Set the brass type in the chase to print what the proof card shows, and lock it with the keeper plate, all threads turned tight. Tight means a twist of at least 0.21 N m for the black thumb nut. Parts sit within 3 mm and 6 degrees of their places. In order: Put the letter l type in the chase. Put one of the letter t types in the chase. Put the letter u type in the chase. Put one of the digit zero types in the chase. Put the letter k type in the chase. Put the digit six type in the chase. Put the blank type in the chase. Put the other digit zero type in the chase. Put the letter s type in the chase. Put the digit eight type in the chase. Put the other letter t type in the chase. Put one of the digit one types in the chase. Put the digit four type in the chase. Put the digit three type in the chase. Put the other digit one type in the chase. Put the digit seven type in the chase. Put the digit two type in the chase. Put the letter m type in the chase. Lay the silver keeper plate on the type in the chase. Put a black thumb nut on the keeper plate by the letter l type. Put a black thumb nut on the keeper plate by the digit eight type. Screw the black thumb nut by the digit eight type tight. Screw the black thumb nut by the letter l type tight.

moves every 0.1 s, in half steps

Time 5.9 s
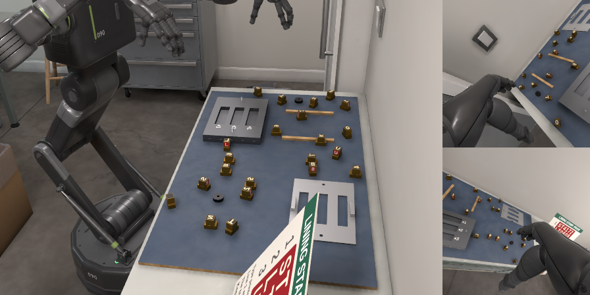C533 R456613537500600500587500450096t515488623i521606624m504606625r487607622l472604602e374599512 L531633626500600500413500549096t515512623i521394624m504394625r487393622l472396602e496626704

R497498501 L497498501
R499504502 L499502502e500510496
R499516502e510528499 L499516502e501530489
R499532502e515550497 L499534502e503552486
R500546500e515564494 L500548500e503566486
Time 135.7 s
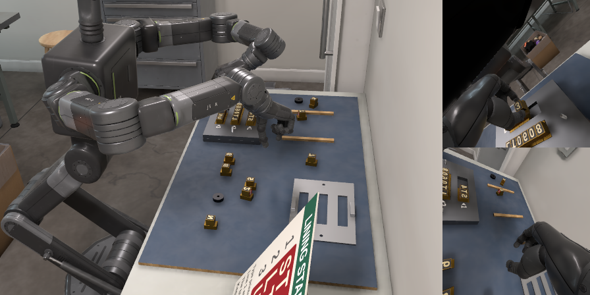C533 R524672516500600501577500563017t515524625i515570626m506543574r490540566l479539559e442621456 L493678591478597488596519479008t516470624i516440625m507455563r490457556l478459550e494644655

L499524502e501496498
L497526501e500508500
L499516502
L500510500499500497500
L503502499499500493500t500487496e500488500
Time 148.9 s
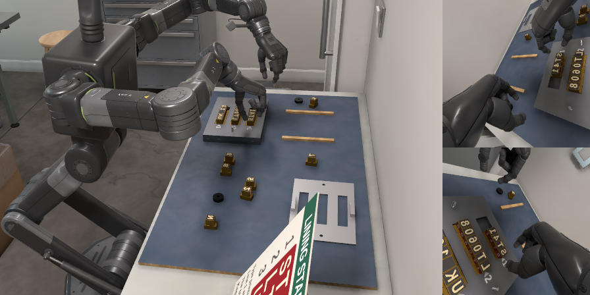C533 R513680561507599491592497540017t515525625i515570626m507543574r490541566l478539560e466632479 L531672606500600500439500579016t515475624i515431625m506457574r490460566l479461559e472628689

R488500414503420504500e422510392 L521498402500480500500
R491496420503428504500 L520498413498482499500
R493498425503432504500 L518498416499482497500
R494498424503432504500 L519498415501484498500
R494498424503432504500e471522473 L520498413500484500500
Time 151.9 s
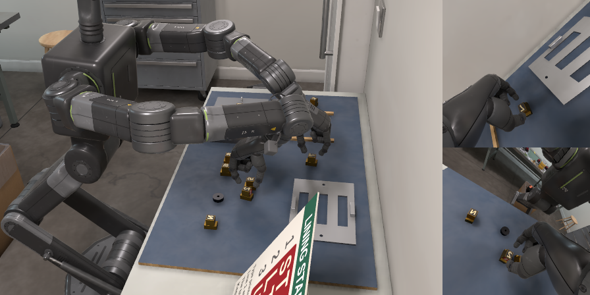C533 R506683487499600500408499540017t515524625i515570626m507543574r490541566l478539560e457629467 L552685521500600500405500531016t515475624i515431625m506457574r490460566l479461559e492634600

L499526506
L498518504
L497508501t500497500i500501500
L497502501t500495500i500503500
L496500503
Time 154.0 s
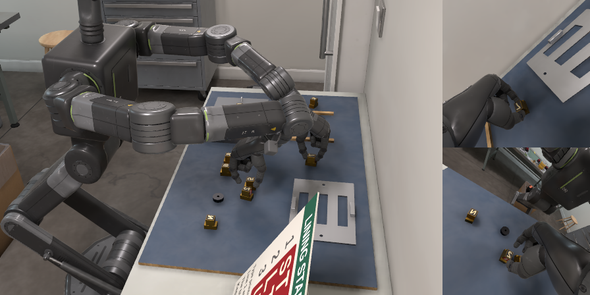C533 R506683487499600500408499540017t515524625i515570626m507543574r490541566l478539560e457629467 L552689521500600500405500530007t515470624i516440625m506457568r491460560l479460555e493638600

Lm500500497r500500497l500500498
hold
Lm500500497r499499498l500499498
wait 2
L498496504m500499498r500499499l500499499
hold
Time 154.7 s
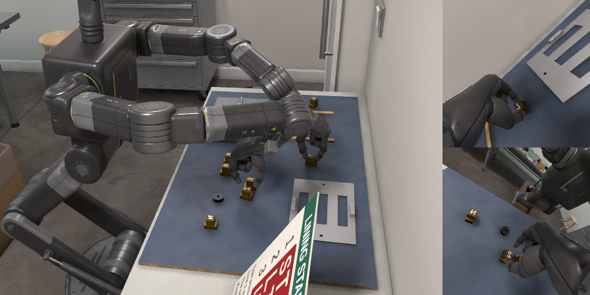C533 R506683487499600500408499540017t515524625i515570626m507543574r490541566l478539560e457629467 L552689521500600500405500530007t515470624i516440625m506456563r490459557l478459552e493638600

hold
L498496504m500499500r500499499
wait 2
L496484503
L498470504
L499454502
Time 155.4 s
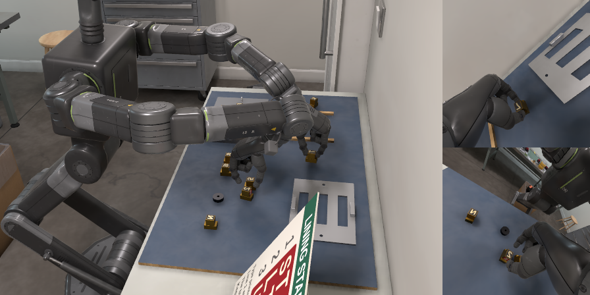C533 R506683487499600500408499540017t515524625i515570626m507543574r490541566l478539560e457629467 L552685522500600500405500530007t515470624i516440625m507455563r490458556l478459551e493637601

L497444505500502500500
L489444512500516500500
L484454525502530501500
L476474544504554502500e522512573
L468488560505574503500
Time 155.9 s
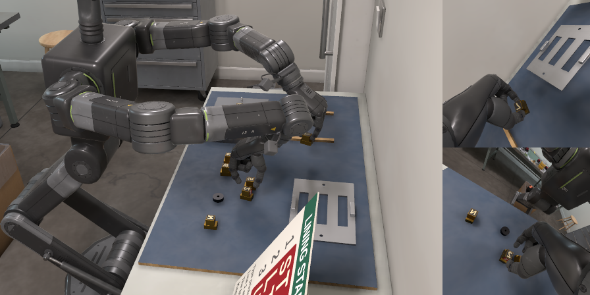C533 R506683487499600500408499540017t515524625i515570626m507543574r490541566l478539560e457629467 L548675528500600503418498557007t515470624i516440625m507455563r490458556l478459551e495633610

L461498572506588501500
L456498572506594501500
L455498574507596499500
L454498573505596498500
L454498573505596498500e498518549
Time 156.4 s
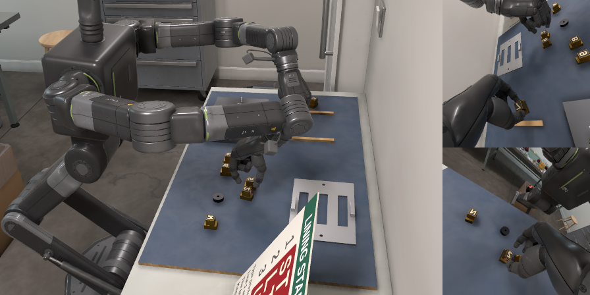C533 R506683487499600500408499540017t515524625i515570626m507543574r490541566l478539560e457629467 L537675547506600507488493599007t515470624i516440625m507455563r490458556l478459551e498641633

L453498574505598498500
L455498574504596497500
L455498574503596495500
L454500575503596495500e497498521
L454498575503596495500e496494520
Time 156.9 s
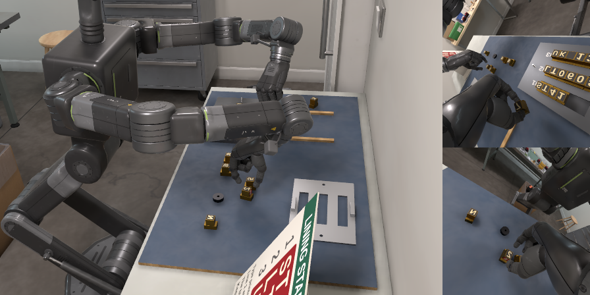C533 R506683487499600500408499540017t515524625i515570626m507543574r490541566l478539560e457629467 L526675566516599501568488572007t515470624i516440625m507455563r490458556l478459551e497644642

L454498575500596496500e497498519
L456498576500594496500e496500520
L457500575500592496500e495478529
L461500568500586496500e491454534
L469506554499566497500e491456529
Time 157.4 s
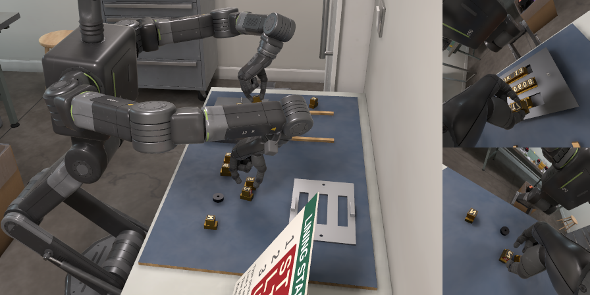C533 R506682488499600500408499540017t515524625i515570626m507543574r490541566l478539560e457629467 L516675584517597485599483501007t515470624i516440625m507455563r490458556l478459551e496639650

L478510536498544499500e494472519
L489512519501522503500e499492506
L496502507502508501500e501496498
Le500498496
L497498501500500500500
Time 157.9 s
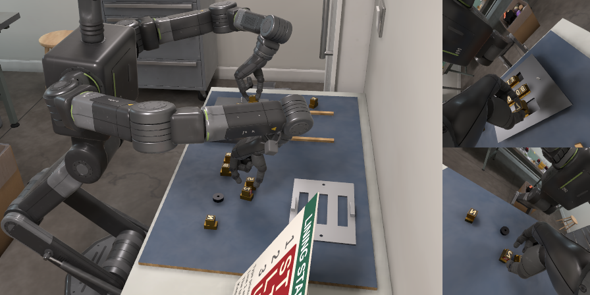C533 R506682487499600500408499540017t515524625i515570626m507543574r490541566l478539560e457629467 L514677587514597483598483487007t515470624i516440625m507455563r490458556l478459551e495635653

hold
Lt502488497r500499499
hold
hold
L498498499
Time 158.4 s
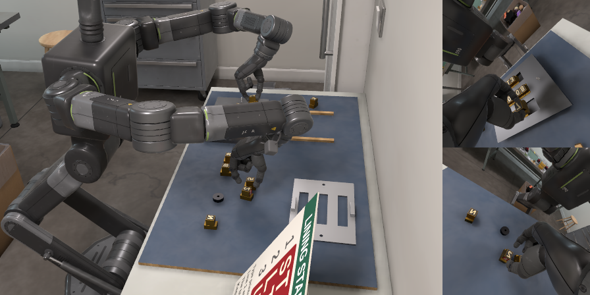C533 R506683488499600500408499540017t515524625i515570626m507543574r490541566l478539560e457629467 L515677587514598483598484487007t516470624i516440625m507455563r490457556l478459551e495636653

hold
hold
hold
R494508503499502497500 L499516502501504498500
R491518504499504497500 L502532501501508498500
R494524503 L500530500
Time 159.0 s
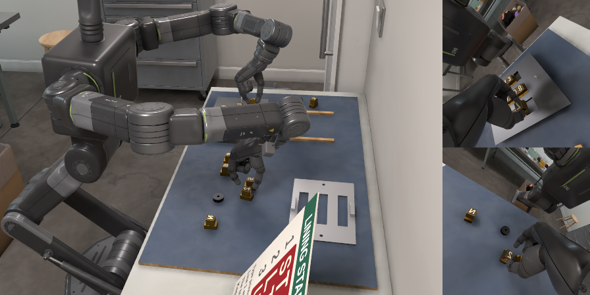C533 R506685488501600500409501541017t515524625i515570626m507543574r490541566l478539560e456630466 L515681587514598483597483484007t516470624i516440625m507455563r490457556l478459551e495637653

R496524503 L499518502500502500500
R497518501 L496510503502502501500
R497510501t500504500i500496500 L495502502502500505500
Rt500506500i500494500 L498500499502500517500e507492479
R499500502t500506500i500494500 L505504498504500527500e509488462
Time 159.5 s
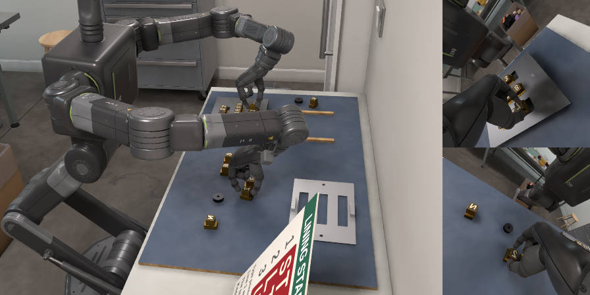C533 R505689488501600500409501541013t515527625i515567626m507543574r490541566l478539560e456632466 L515684587508598484598489483007t516470624i516440625m507455563r490457556l478459551e495638651

Rt500505500i500493500 L506506497504500522500
Rt500500499i500493500 L502504496502500513500e504490475
Ri500495500 L497504496
Rt501506498i501495498r500500499 L498500495
Rt501512498i501493497m500500497r500500497l501501498 Le502494492
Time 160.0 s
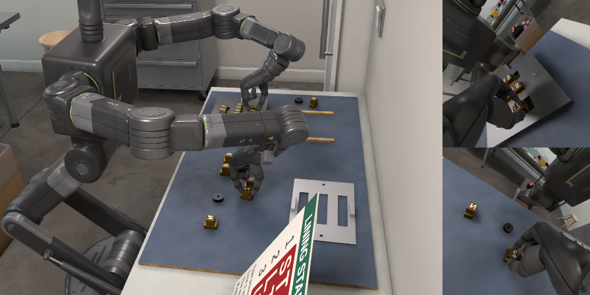C533 R505689488500600500409500541009t515528624i515560626m507544574r490541566l478539560e456632466 L515686585497599486598501482007t516470624i516440625m507455563r490457556l478459551e497637645

Rt502516496i502490496 L500498500
Rm500500497r500500497l501501497
Rt501512497i502488496m500500497r500500497
Rm500500497l501500498
Rm500500497r500500497l500500498
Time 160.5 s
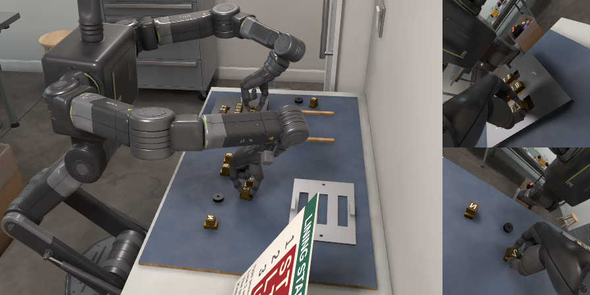C533 R506689488501600500409500541006t515531624i516561626m507544569r490541562l479540556e456632466 L515686585497599486598501482007t516470624i516440625m507455563r490457556l478459551e497636645

R497490501
R497478501m500500497r500501497l500500498
R497462501
R496450503m500500497r500501497l500501498
R499444511500508500500e499472506
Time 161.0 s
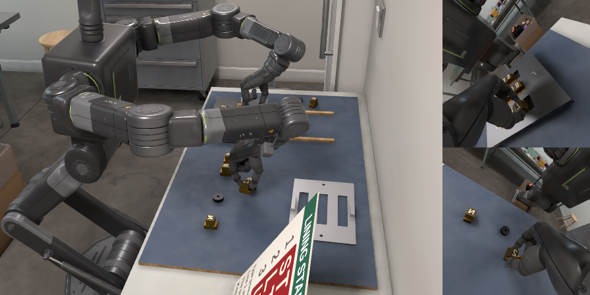C533 R505683488501600500409501541006t515531624i516561626m507544566r490541558l478540553e456630466 L515686585497599486598501482007t516470624i516440625m507455563r490457556l478459551e497636645

R501448528501520498500m500501498r500501498l500501498
R503462554502540496500 L497498501t500494498i500505498
R506482581503564495500 Lt500499500i500501500
R507494600502580492500e474492477 Lt500501500i500499500
R507498613503588490500e472484476 L497496501t500502500i500499500
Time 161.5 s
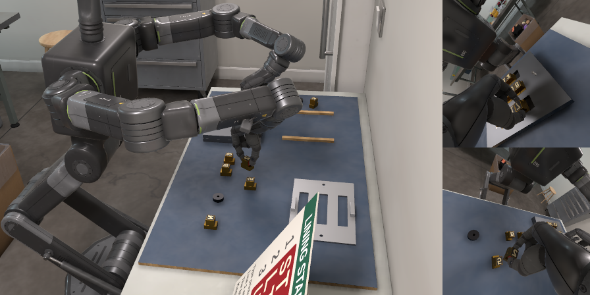C533 R507676504504600500435503576007t515531624i516561626m507545564r490542556l478541551e452625463 L515686585497599486598501482009t516471625i516438626m507455563r490457556l478459551e497636645

R507496617501592489500 L497482501t500502500i500498500
R509496618501592489500 L499462502t500503500i500498500
R507494592500572491500 L499460502t500504500i500495500m500502503r500502504l500501502
R501496548503536495500e498510495 L498480504t499502500m500501503l500502505e499492497
Re503540490 Li499497500m500501507r500502507e498492499
